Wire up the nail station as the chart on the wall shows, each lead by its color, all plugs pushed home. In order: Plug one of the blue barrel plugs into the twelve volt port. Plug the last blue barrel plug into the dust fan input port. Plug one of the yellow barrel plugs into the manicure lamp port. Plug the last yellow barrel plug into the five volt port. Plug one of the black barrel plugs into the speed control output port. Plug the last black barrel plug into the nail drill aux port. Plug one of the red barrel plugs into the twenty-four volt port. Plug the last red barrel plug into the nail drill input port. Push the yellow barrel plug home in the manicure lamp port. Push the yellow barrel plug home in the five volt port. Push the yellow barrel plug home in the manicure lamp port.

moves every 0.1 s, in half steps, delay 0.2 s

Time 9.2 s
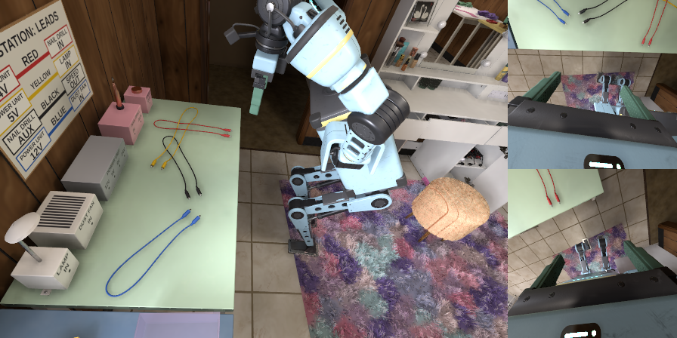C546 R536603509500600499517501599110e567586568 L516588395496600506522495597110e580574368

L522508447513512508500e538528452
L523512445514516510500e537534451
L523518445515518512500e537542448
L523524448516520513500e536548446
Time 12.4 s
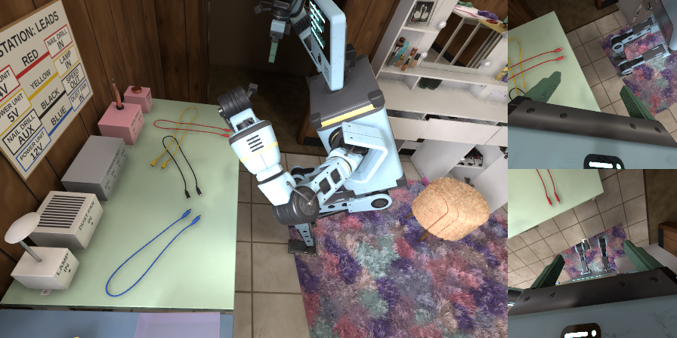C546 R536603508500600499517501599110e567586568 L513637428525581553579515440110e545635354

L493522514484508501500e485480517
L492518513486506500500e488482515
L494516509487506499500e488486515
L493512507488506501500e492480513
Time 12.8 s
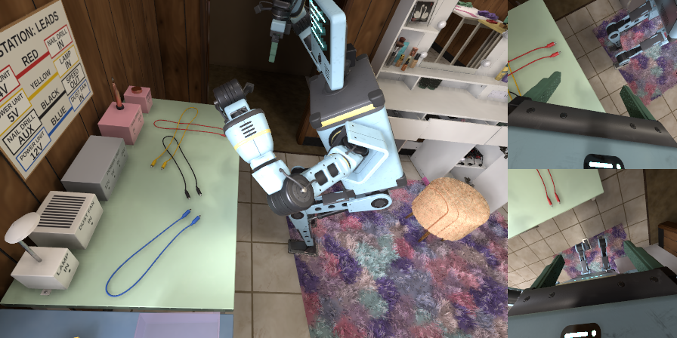C546 R536603509500600499517501599110e567586568 L512642432528587541575507434110e541631358

L496514505488504501500e492482513
L496510505491502501500e494488509
L497508502494502502500e495492506
L498504501496502501500e496494505
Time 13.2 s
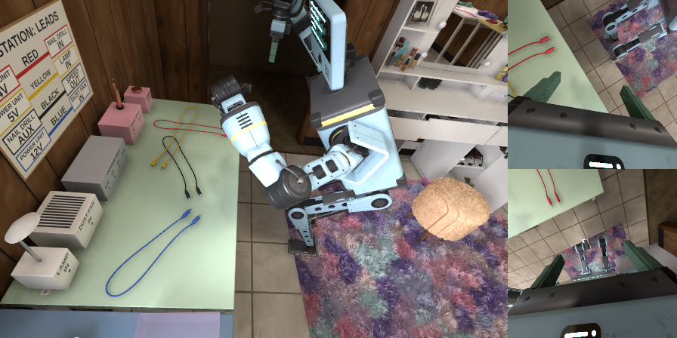C546 R536603508500600499517501599110e567586568 L511644433529590533572501431110e539627361

L500502500e498496504
hold
hold
hold
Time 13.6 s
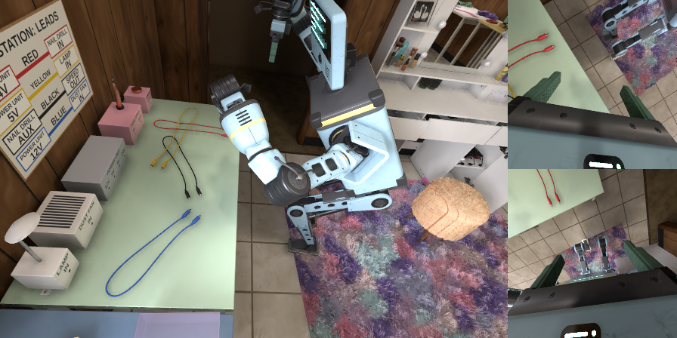C546 R536603508500600499517501599110e567586568 L511645433529591530572500430110e539626361

hold
B503504502
B508509504
L496502498 B514515506
B518520508
B522525510
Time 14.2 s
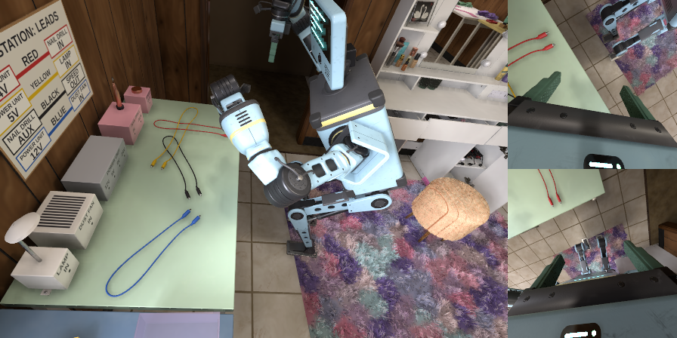C546 R535603507500600499516501599110e565586567 L510645431529591531572500431110e538626359

B526528512
B529532514
B531534515
B532536515
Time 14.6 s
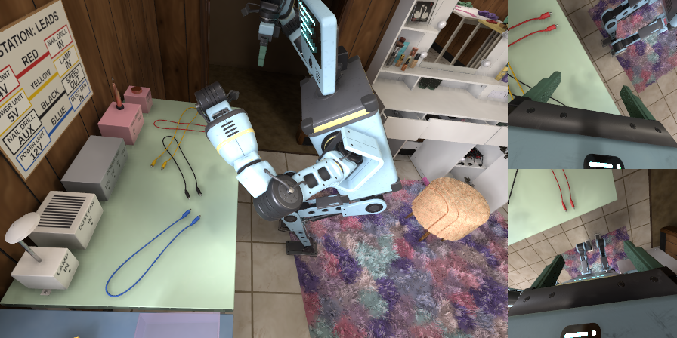C546 R521603493500600499513501599110e547586552 L498645417528591532574500433110e528626344

B532537515
B532537516
B532535515
B530533514
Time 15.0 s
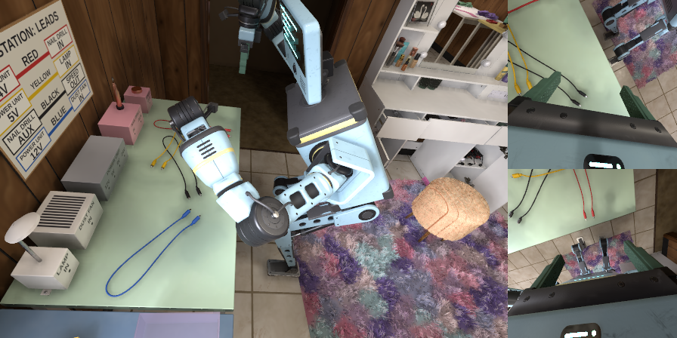C546 R504603474500600499508501600110e527586534 L485645397527591533577500437110e517626325

B527531513
B524527512
B520522510
B516517507
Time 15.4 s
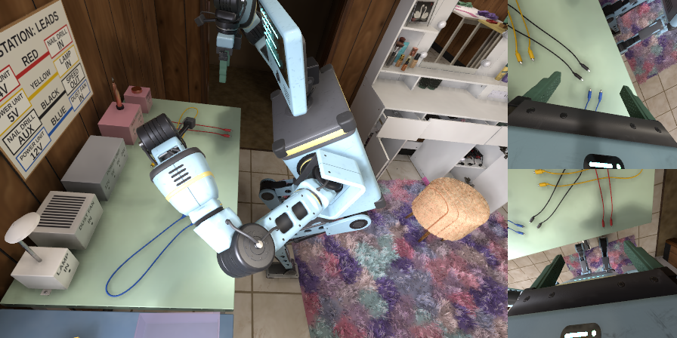C546 R489603456500600499504501600110e510586518 L473645378525591534580500440110e509626309

B511512505
B506507503
hold
hold
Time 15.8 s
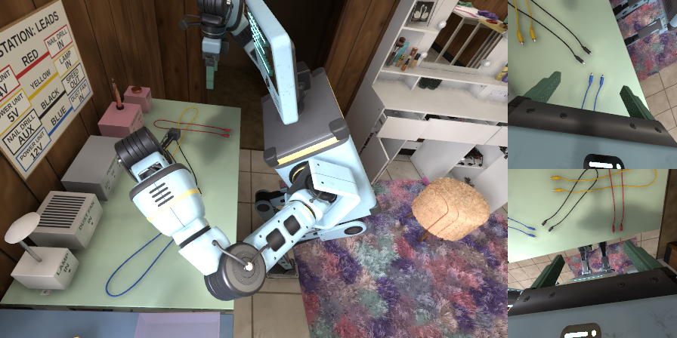C546 R482603447500600499502501600110e504586511 L468645369525590535581500442110e506626302

hold
hold
hold
L509520492500500500481
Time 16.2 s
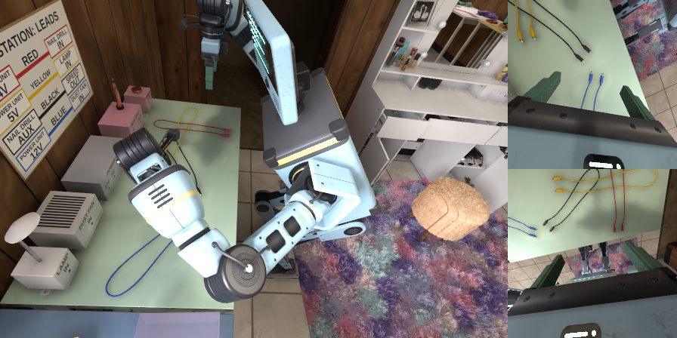C546 R482603448500600499502501600110e504586511 L468645369524591535581500442110e506626302

L519544485500500500460
L529566475500500500460
L535580469500500500460
L533584470500500500460
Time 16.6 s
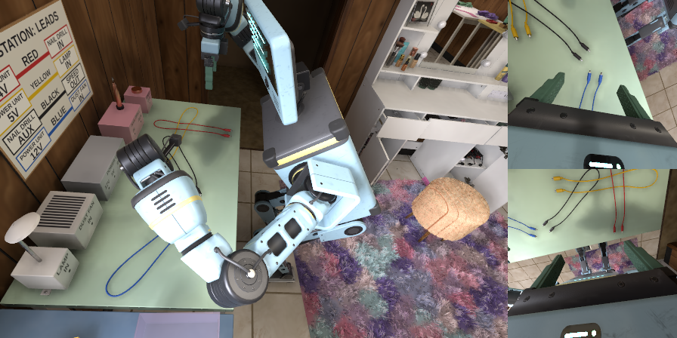C546 R482603447500600499502501600110e504586511 L470651367524591535581500442083e511631298

L526576478500500500469e540522473
L515556487
L507536493
L503522498
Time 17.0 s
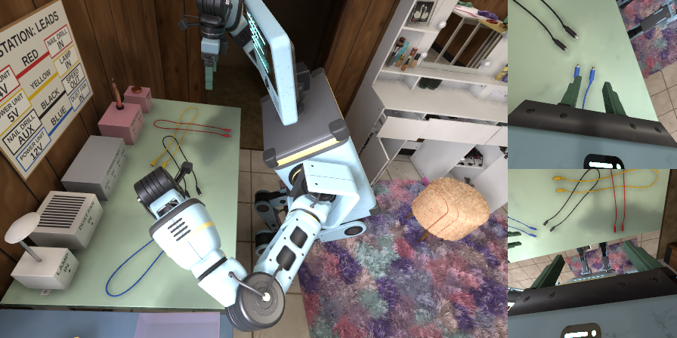C546 R482603447500600499502501600110e504585511 L477668361525591535581500442030e519636292

L500512500
hold
L500502500
hold
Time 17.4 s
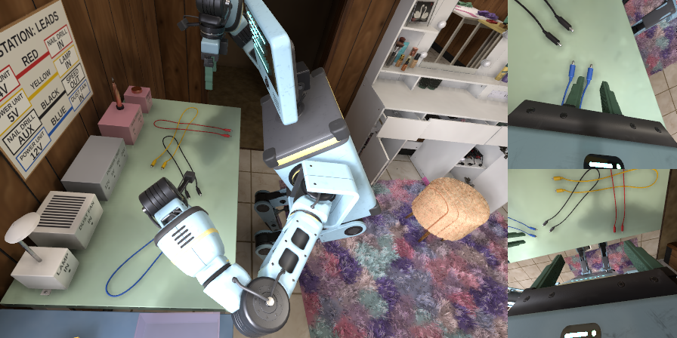C546 R482603447500600499502501600110e504586511 L478672361525591535581500442031e520638291

hold
hold
L503518512500496500500
L509536523500494500500
L507542522
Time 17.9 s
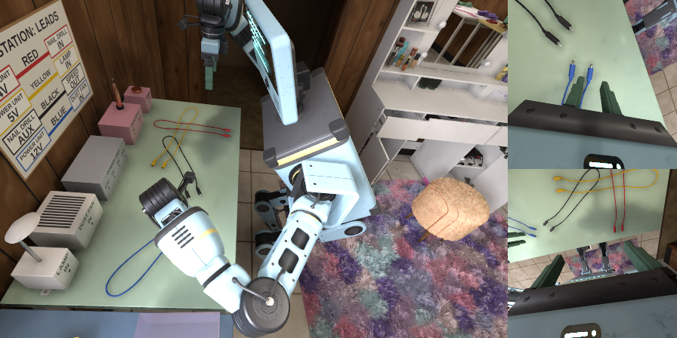C546 R482603447500600499502501600110e504586511 L478674362524591535582500442031e520638291

L505538514500496500500
L502528506
L500516500
L500506500
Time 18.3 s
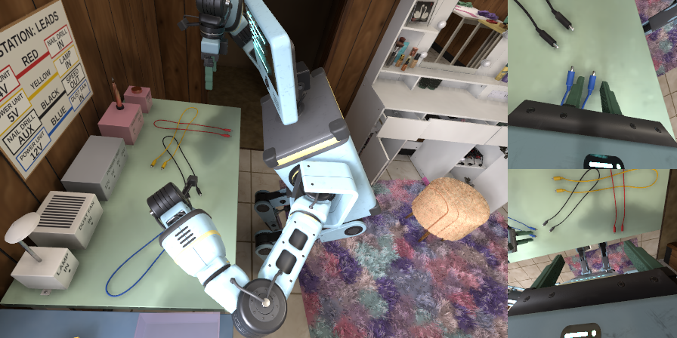C546 R482603447500600499502501600110e504586511 L479682365523591535583500445031e520641291

L500506500498500501470
hold
L498506501500500500500
hold
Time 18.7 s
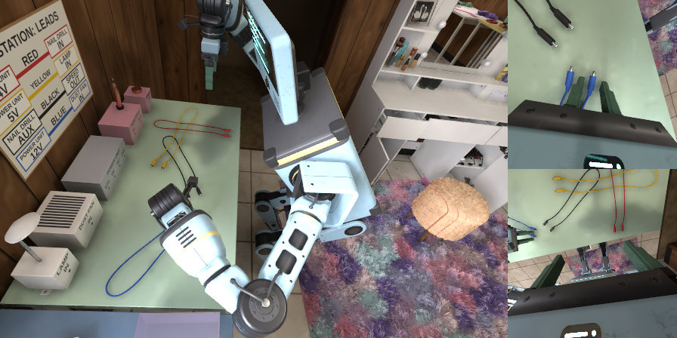C546 R482603447500600499502501600110e504586511 L480682365523591535583500445015e520641291

L497506502
hold
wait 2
L497478502501490502500
L493450504501478502500
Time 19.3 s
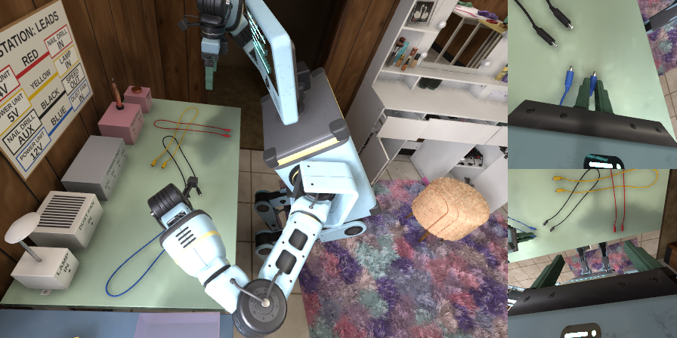C546 R482603447500600499502501600110e504586511 L479682365524591535583499445011e520641291

L483432507500462500500e507474496
L468436510500448500500e502474499
L451456514502440499500e495480503
L442478518502440499500
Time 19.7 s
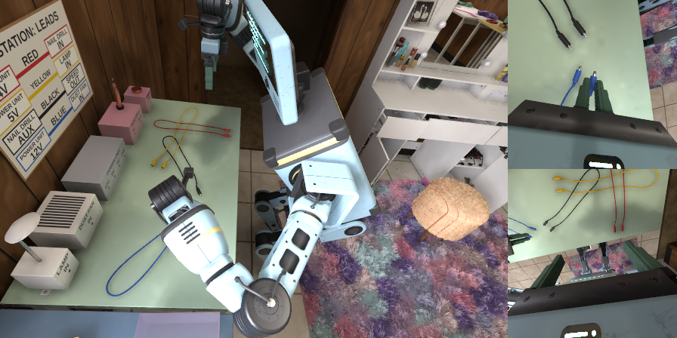C546 R482603447500600499502501600110e504586511 L475670367513591540595500469011e521637291

L436492519500440500500
L434498521500440500500
L436498519501440502500
L435498518501440502500e477490516
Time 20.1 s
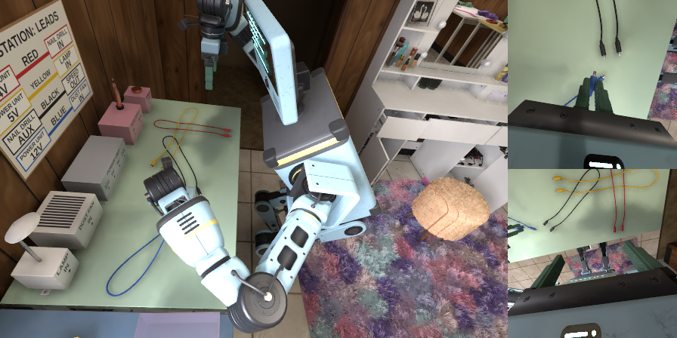C546 R482603447500600499502501600110e504586511 L462667371495591542599499514011e516635293

L435498515500438500500e471482522
L436500517500438500500
L436500517500438500500
L437500514500440500500
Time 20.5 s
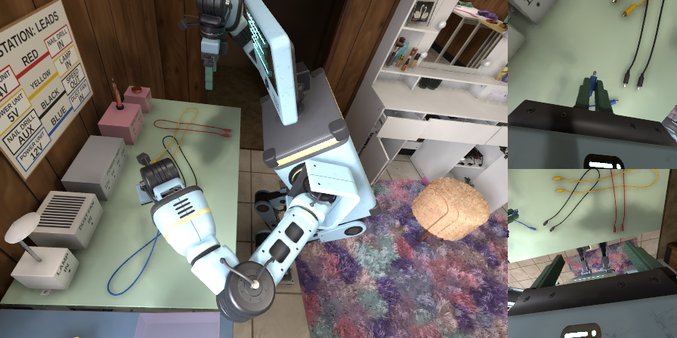C546 R482603447500600499502501600110e504586511 L448667374477591535583500556011e510632298

L437498514500440500500
L437500514501440502500
L440502512500440500500e459480547
L442504508500440500500
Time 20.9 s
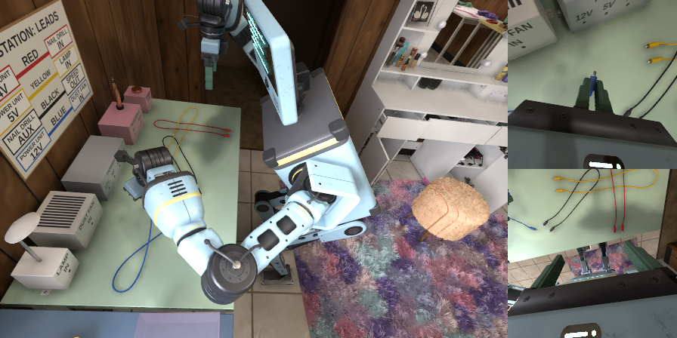C546 R482603447500600499502501600110e504586511 L436667377465591523555500584011e504631304

L446504505498444501500
L452508501500452500500
L467506498501466502500
L482506498501480502500
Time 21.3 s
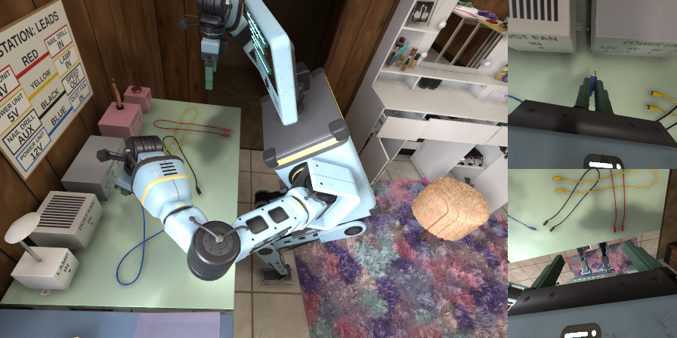C546 R482603447500600499502501600110e504586511 L422668379459591505511500599011e493627317

L492502498500490500500
L497500499500496500500
L498500501500498500500
hold
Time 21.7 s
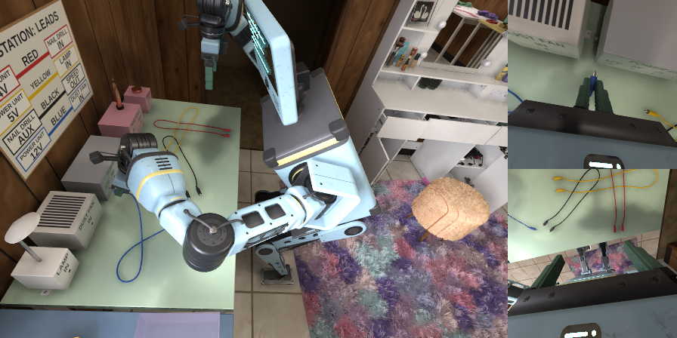C546 R482603447500600499502501600110e504586511 L420669378458591501501500600011e492627319

hold
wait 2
L496512522
L492522542
L484526540
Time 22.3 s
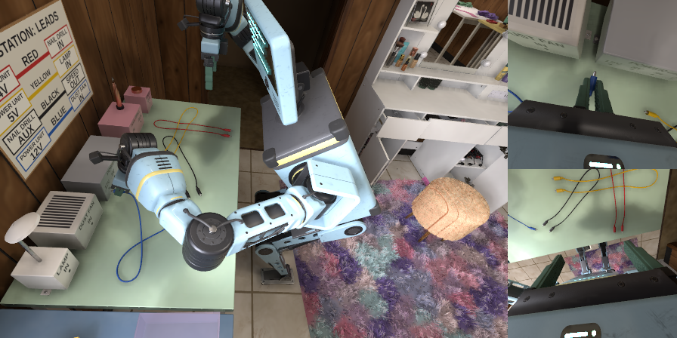C546 R482603447500600499502501600110e504586511 L419669379458591500500500600011e491628321

L478524525
L479520512
L481514504
L481508501e495498511
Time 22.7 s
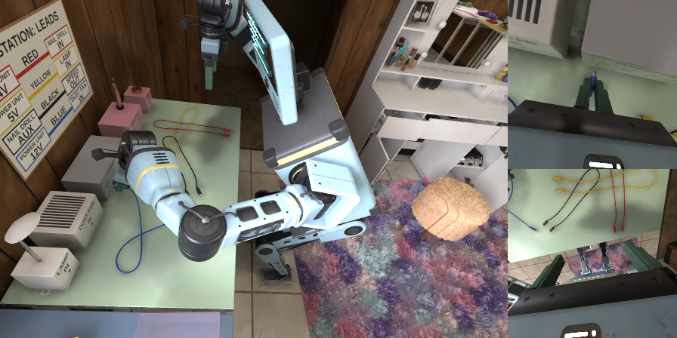C546 R482603447500600499502501600110e504586511 L416674386458591500501500600011e487630327

L480502499
L480500499
L476500500
hold
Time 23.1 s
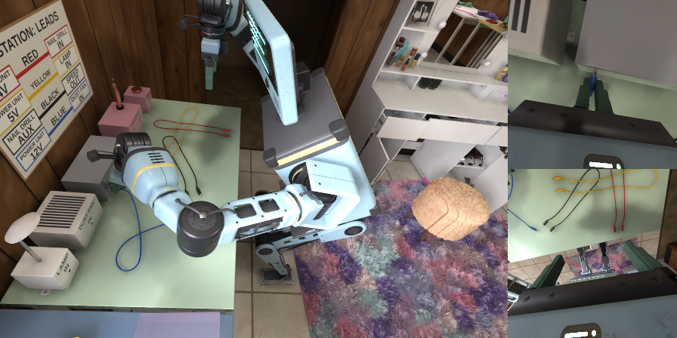C546 R482603447500600499502501600110e504586511 L413676386459591500501500600011e486630329

hold
hold
L497500499499500503500
L506500498500500500500
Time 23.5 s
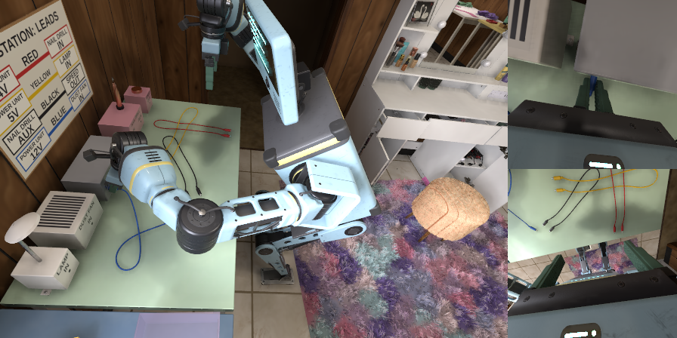C546 R482603447500600499502501600110e504586511 L411676386459591500501500600011e486630330

L507498500
L507498500501500497500
hold
hold
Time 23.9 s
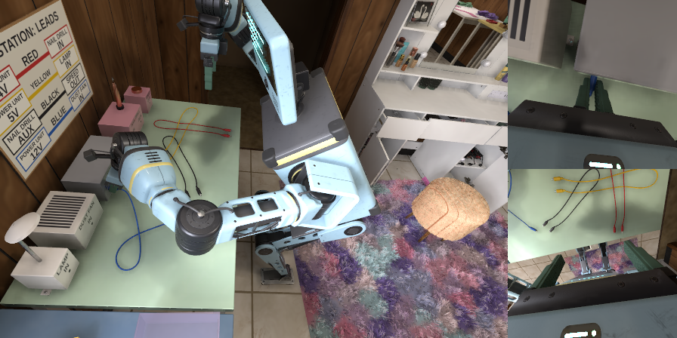C546 R482603447500600499502501600110e504586511 L411676386459591500501500600011e486630329

L507500500499500498519
hold
hold
hold
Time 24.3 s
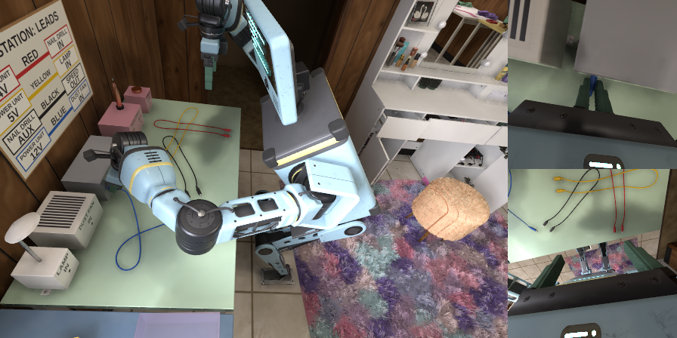C546 R482603447500600499502501600110e504586511 L412676386460592500501500600025e486630329

L500496500
L510474500500504500500
L526452502500510500500
L546442500500528500500
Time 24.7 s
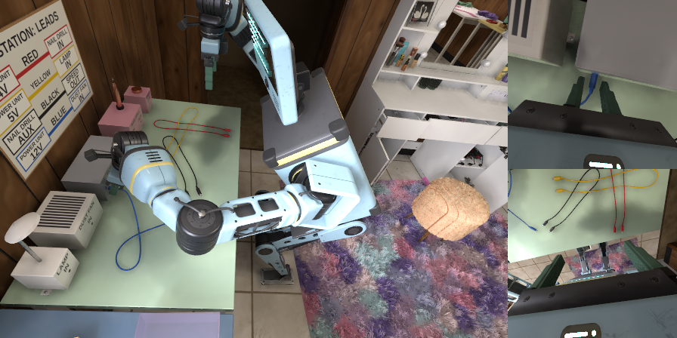C546 R482603447500600499502501600110e504586511 L413674386460592500502500600030e486629329

L561450497500546500500e533478446
L562466492500556500500
L556480491500560500500
L551494487500560500500
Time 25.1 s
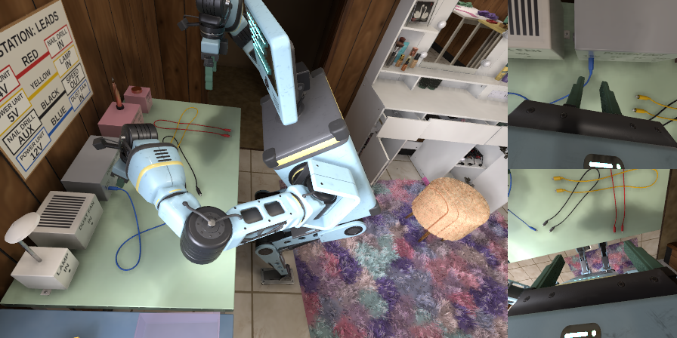C546 R482603447500600499502501600110e504586511 L425663386461591512531501595030e492625319

L550502485500560500500
L548504485500560500500
L548504485500560500500
L549506483502558499500e527510469
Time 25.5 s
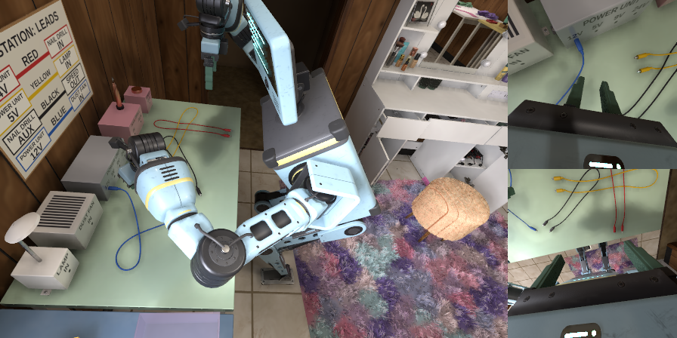C546 R482603447500600499502501600110e504586511 L434662383469591526565501576030e498628311

L549506483500560500500
L548506482500560500500
L550508481499560498500
L550504481500558500500
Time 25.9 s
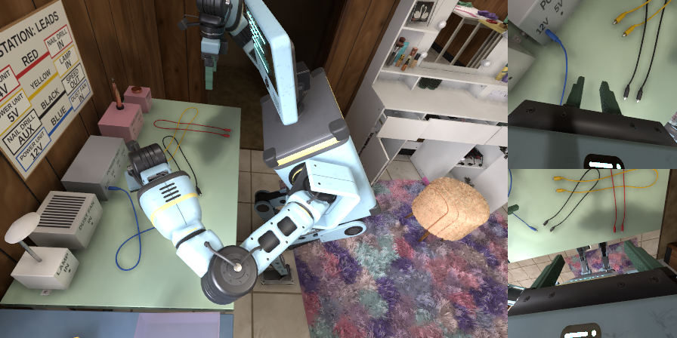C546 R482603447500600499502501600110e504586511 L446664379485591538594501535030e505632303

L550504481500558500500
L550506481500560500500e510506490
L549506479502560499500e510504490
L547508480502560499500e507508493
